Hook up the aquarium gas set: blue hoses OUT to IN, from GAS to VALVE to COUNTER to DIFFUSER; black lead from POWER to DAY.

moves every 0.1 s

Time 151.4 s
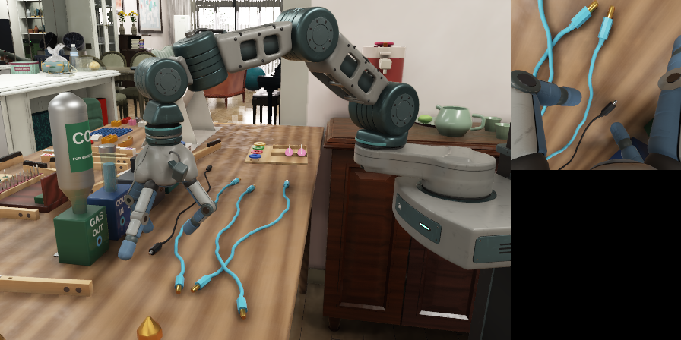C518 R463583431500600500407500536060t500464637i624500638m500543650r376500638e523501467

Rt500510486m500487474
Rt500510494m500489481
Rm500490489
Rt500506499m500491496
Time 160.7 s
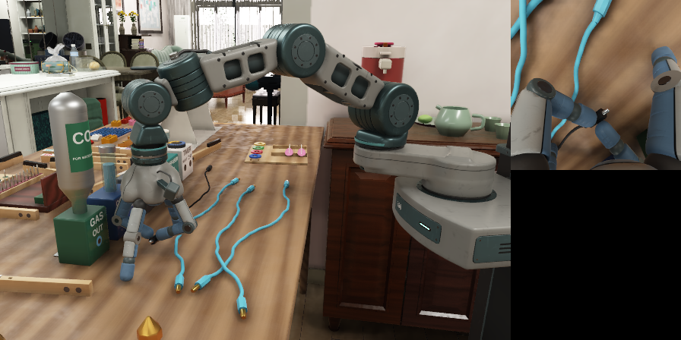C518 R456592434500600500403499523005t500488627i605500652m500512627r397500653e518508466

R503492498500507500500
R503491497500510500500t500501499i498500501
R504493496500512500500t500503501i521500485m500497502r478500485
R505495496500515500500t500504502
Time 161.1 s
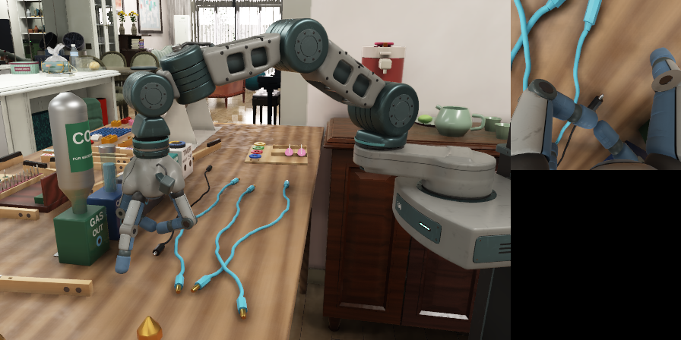C518 R457589433499600500407499536000t500490626i607500651m500509626r393500651e519505466

R506498496500517500500m500497502
R506499495500518500500t500501500i506500495m500499500r494500495e503500499
R505500495500516500500t500501498i498500502m500497498r501500500
R503500498500509500500t500502498i495500504r503500503
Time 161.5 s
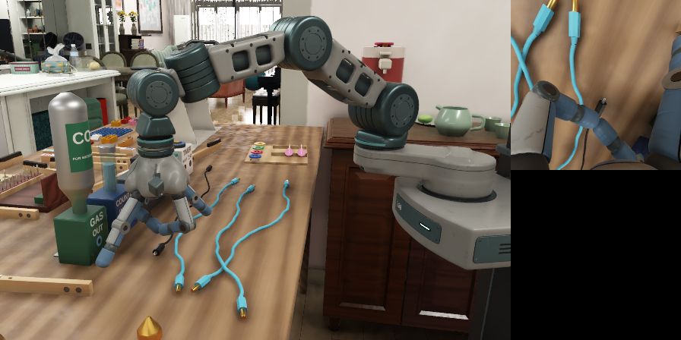C518 R459588431499600500418499558000t500492628i623500639m500508628r377500639e521505465

Ri494500505r506500505
R500500500i493500505r507500505
R500500500r505500504
R500500500500498500500t500498499i499500501m500501499r501500500
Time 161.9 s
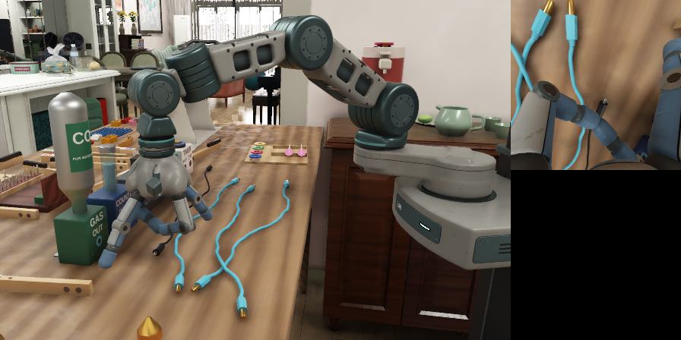C518 R460588431499600500420499560000t500492628i615500645m500508628r384500645e521504465

R500501501500496500500t500491500i505500496m500508500r495500496
R499503503500491500500t500490500i509500493m500513500r492500493
R498505505500485500500t500489500m500512500r494500495
R497506506500482500500t500494500i505500496m500507500r496500496
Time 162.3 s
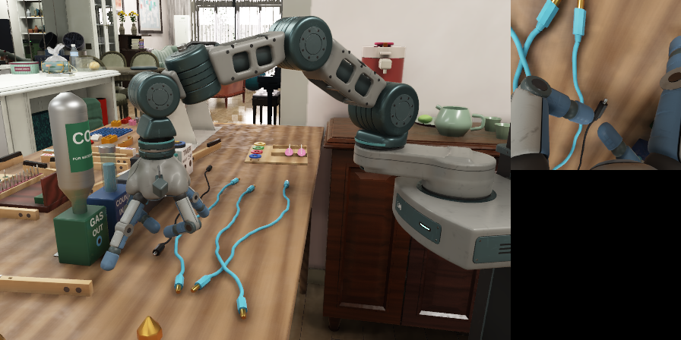C518 R459589432499600500413499549018t500482627i622500640m500518627r378500640e520505465

R497507506500481500500
R497507505500482500500
R498506504500483499500r500500501
R499504503500487499500
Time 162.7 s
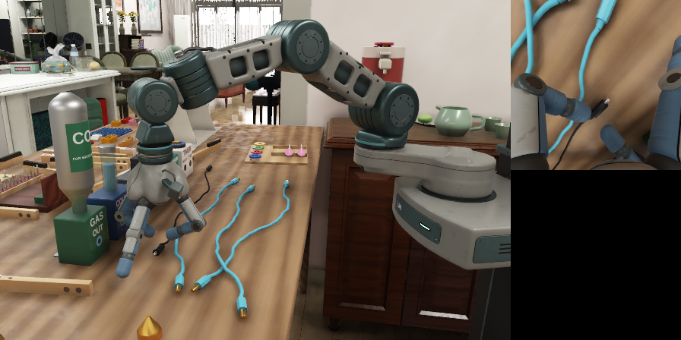C518 R458592434500600500403500524023t500479627i624500638m500521628r376500638e519506466

R499502502500492500500r499500500
hold
R500500501500499500500
hold
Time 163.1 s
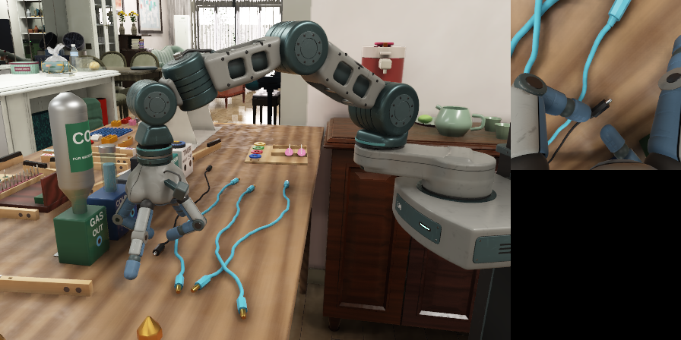C518 R458593435500600500401500517023t500479627i624500638m500521628r376500638e519507467

hold
R499502499
R498504498
R498508497
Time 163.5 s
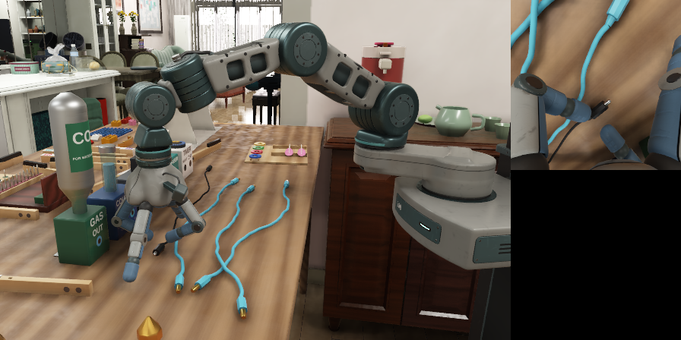C518 R457594434500600500401500517023t500479627i624500638m500521628r376500638e519507466

R498510498
R498510499
R499509500
R500508501i501500499
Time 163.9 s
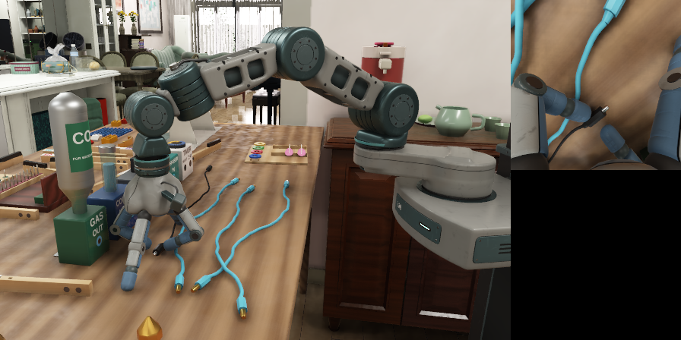C518 R457597434500600500401500517023t500479627i625500637m500521628r375500637e517509465

R501508501r499500499
R501510501
R502511501
R502511501i497500503r503500503
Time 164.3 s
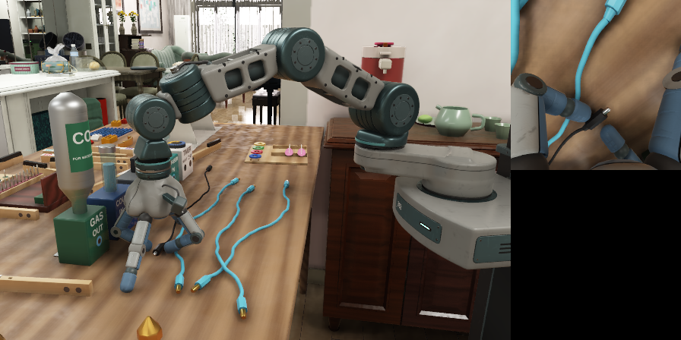C518 R457599434499600500401499517023t500479627i629500633m500521628r370500632e517510466

R501510501i495500505r505500505
R501509501i493500507r507500507
hold
Ri491500509r509500509
Ri490500509r510500509
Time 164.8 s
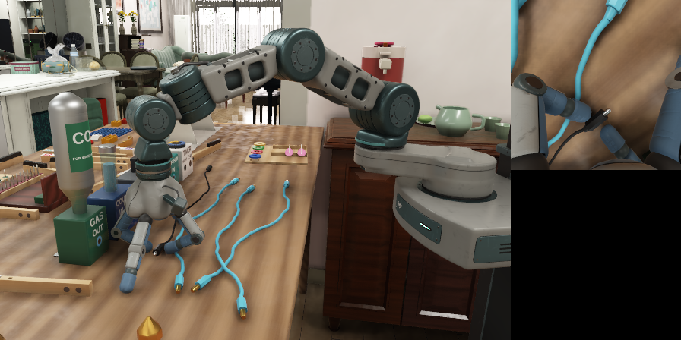C518 R457599434499600500401499517023t500479627i631500631m500521628r369500631e517510465

Ri489500510r511500510
Rt500505500i492500508m500495500r508500508
Ri495500506r506500506
Rt500505500i495500505m500495500r505500505
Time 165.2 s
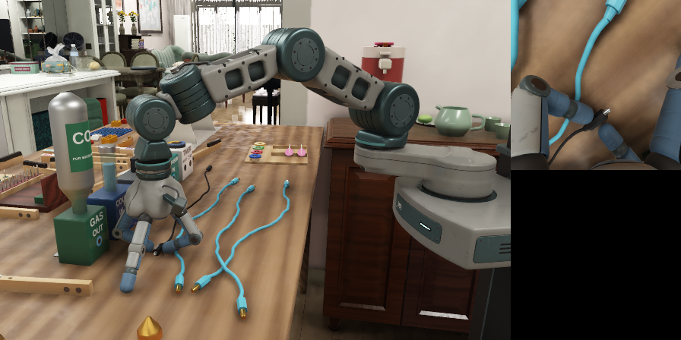C518 R457599434499600500401499517015t500483627i631500631m500517628r370500632e517510465

Rt500501500m500499499r506500506
Rt500502499i493500507m500497498r508500508
Rm500497497
Rm500497498
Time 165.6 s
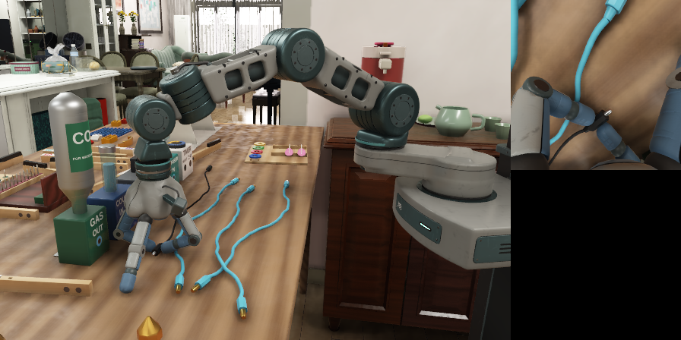C518 R457599434499600500401499517010t500485627i631500631m500514626r370500632e517510465

Rt500501499r507500507
Ri492500508
Rm500499500
Rt500501499
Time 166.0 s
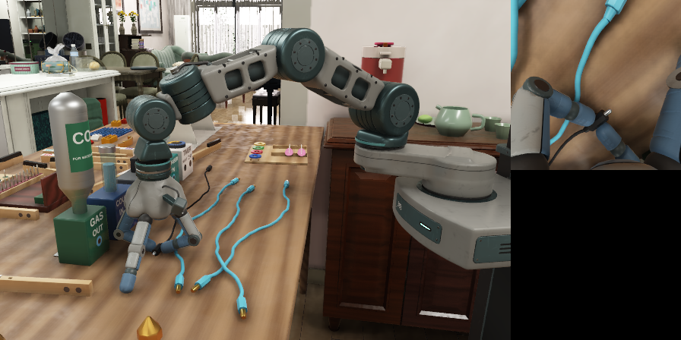C518 R457599434499600500401499517009t500485626i630500631m500514626r370500631e517510465

hold
R501506501
R501502500r508500508
R501498500t500501500
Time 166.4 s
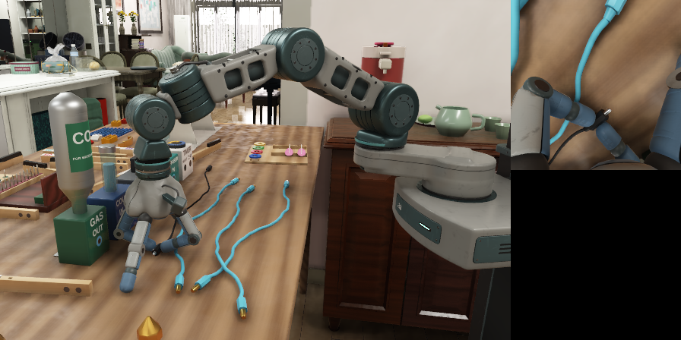C518 R457598434500600500401500517009t500486626i629500633m500514626r371500633e517510465

R500495500e502501502
R501493499t500501500i493500506m500498499r506500506
R503492498t500499502i498500502m500501502r502500502
R506493495500501500500i499500501
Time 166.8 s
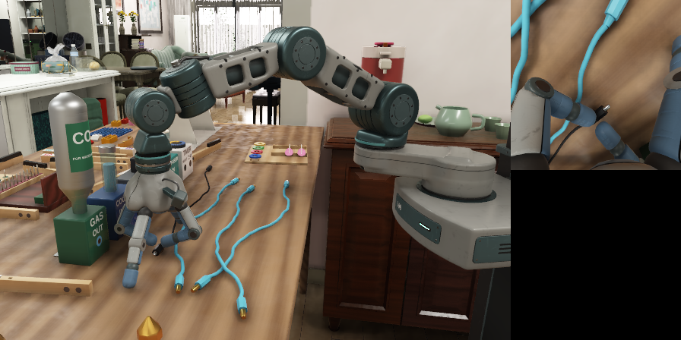C518 R458595433500600500401500517008t500486627i623500638m500513626r377500639e518509466

R510495493500504500500t500499501i501500499r499500499
R514497492500506500500
R516499491500506500500
R515501491500505500500
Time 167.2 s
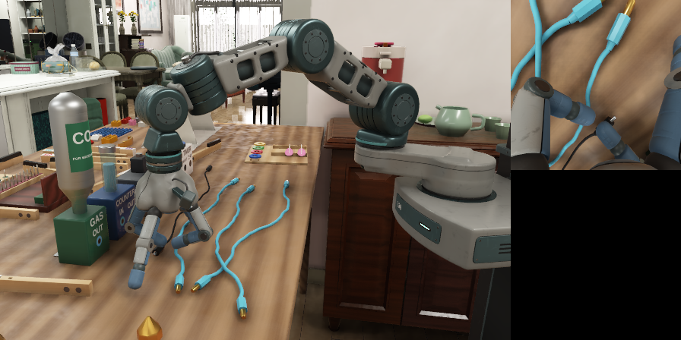C518 R463594430500600500403500525009t500486627i624500638m500514627r376500638e521506465

R513502492500505500500
R509503494
R505504497
R501504499500501500500
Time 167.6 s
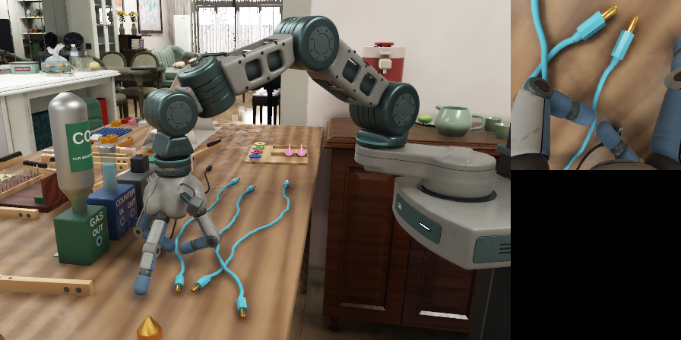C518 R467596428500600500404500528009t500486627i624500638m500514627r376500638e523505464

hold
hold
Rt500499500m500501500
R498498502500499500500t500494500m500506500
R496495503500498500500m500506500
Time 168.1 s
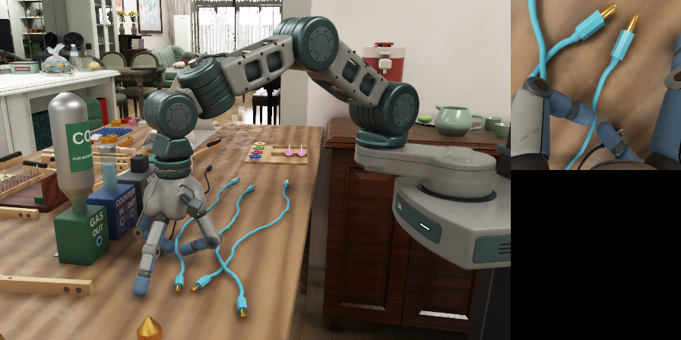C518 R466596428500600500404500528013t500484627i624500638m500516627r376500638e523505464

R491494506500496500500
R487494508500495500500
R483497511500494499500
R482499512500494500500
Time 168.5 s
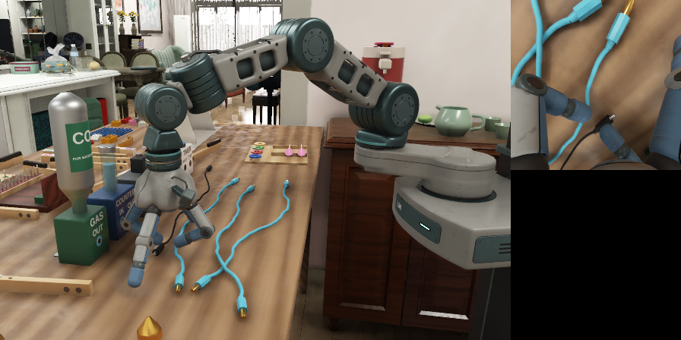C518 R461593431500600500402500522021t500480627i624500638m500520628r376500638e521506465

R486501510500495500500
R491500506500497500500
R495500503500498500500
hold
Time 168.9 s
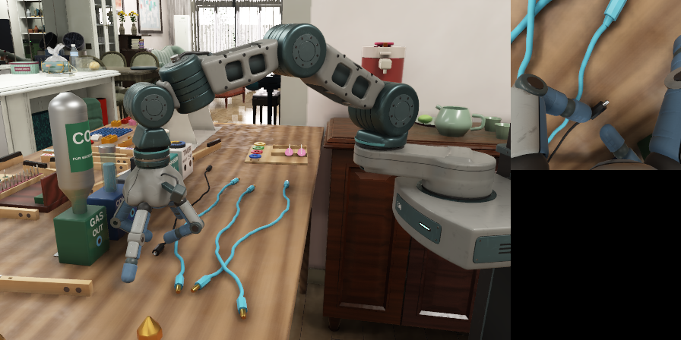C518 R457594434500600500401500516021t500480627i624500638m500520628r376500638e518508466

hold
hold
R501502499
R501504499
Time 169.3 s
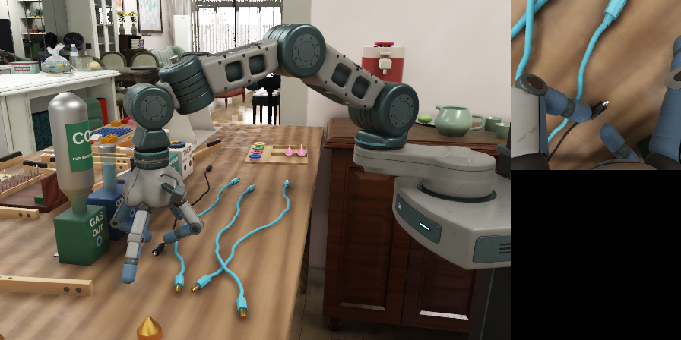C518 R457594434500600500401500516021t500480627i624500638m500520628r376500638e518508466

R501507499
R501508499
R501508499
R500508500
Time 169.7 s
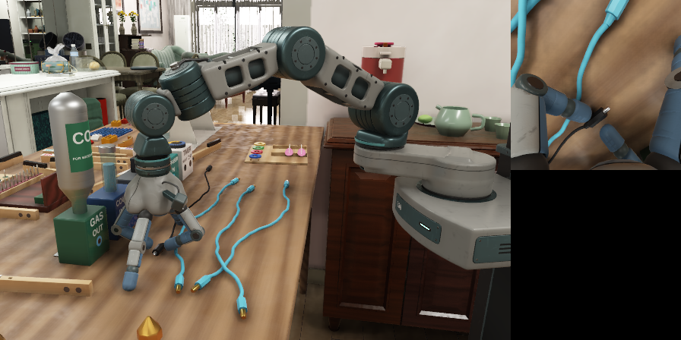C518 R457597433500600500401500516021t500480627i625500637m500520628r376500638e518509465

R500508501i501500499
R501509501i501500499
R501509501i498500503
R501509501r504500504
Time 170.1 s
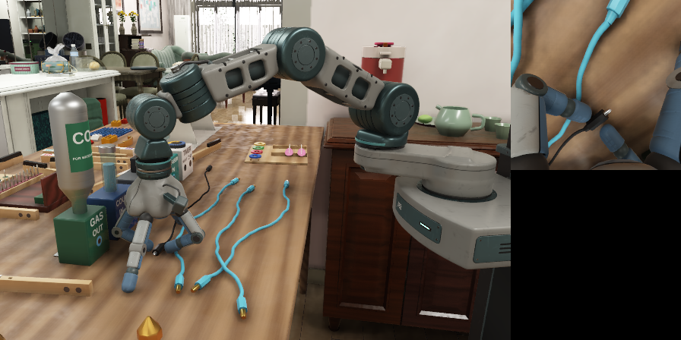C518 R457598434500600500401500516021t500480627i629500633m500520628r371500633e517509466

Ri494500506r506500506
Ri494500506
Ri491500509
Ri492500508r508500508
Ri491500509r509500508
Rt500505500i494500506m500495500r506500506
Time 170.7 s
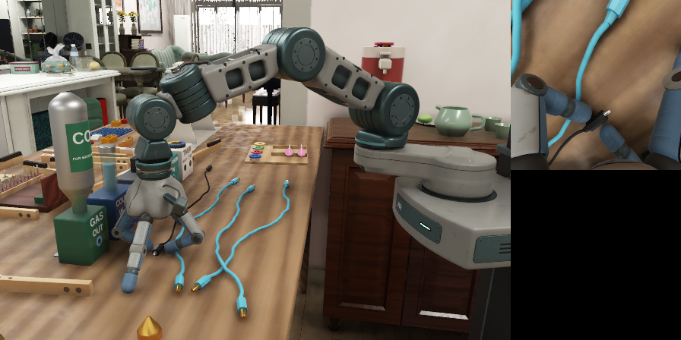C518 R457598434499600500401499516021t500480627i629500633m500520628r371500633e517510465

Ri495500505r505500505
Rt500505500m500495500
Rt500505500m500495500
Rt500505500m500495500
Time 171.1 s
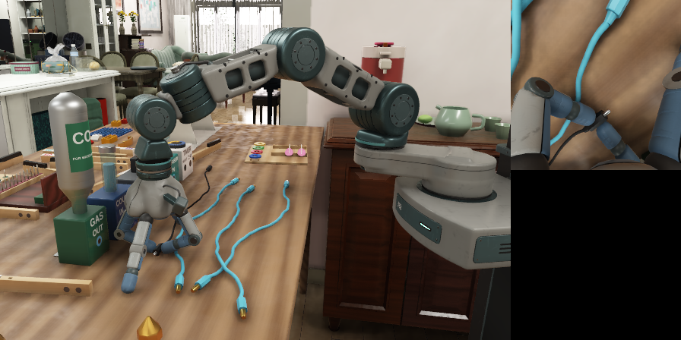C518 R457598433499600500401499516009t500487628i629500633m500514628r370500632e517509465

Rt500500499m500499499
Rt500500498i493500507m500498497r506500506
Rt500501497m500497496
Rt500502498
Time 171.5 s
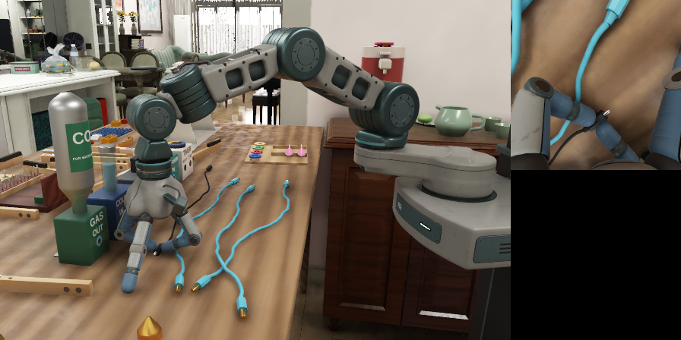C518 R457598433499600500401499516008t500486626i629500633m500513626r370500632e517509466

Rt500502499m500497498r507500507
Rm500498499
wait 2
R501503501
R500499501
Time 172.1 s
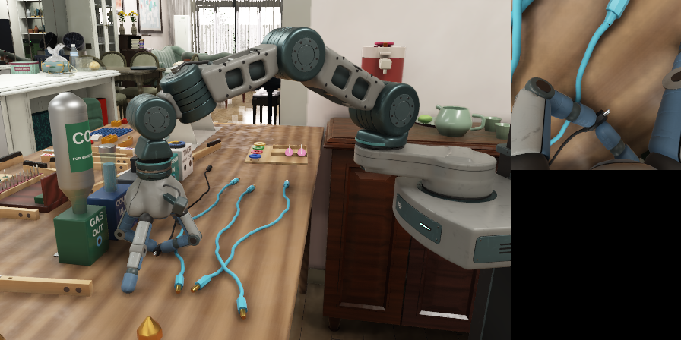C518 R457598434499600500401500516007t500487626i628500634m500513626r371500633e518509466

R500496501
R500494500i493500507r506500506
R501492499i493500507r506500506e503499501
R503491498500501500500i493500506r507500506
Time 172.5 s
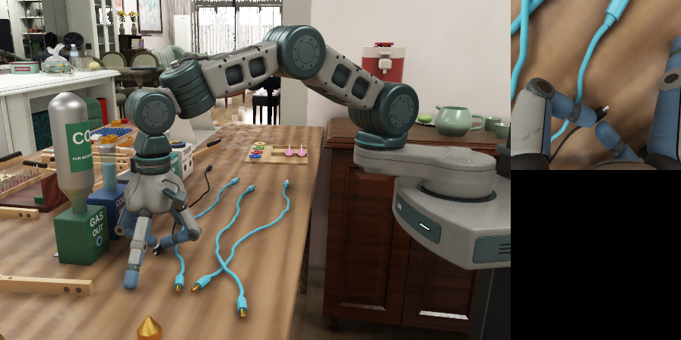C518 R457596433500600500401500516005t500488626i621500641m500512626r378500640e518509466

R508493495500502500500t500501500i492500506m500498499r507500506
R513495491500504500500i493500505r507500505
R517499489500505500500t500499501i507500494m500500501r495500495
R517501490500505500500t500499502i510500492m500502503r492500492
